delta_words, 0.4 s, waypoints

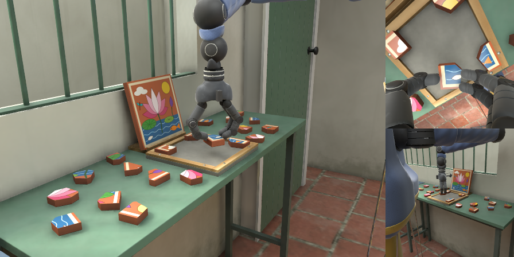R 58 324 990, 0 100 0, 95 0 30, 40, tips 0 -31 159, 15 31 160, -15 31 160. Base. Camera 1189, -1 28 96, 100 2 0

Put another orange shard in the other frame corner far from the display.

R left 13 down 4 near 70 ccw 28 close 14t500508496i500494498m500494498 B500500500
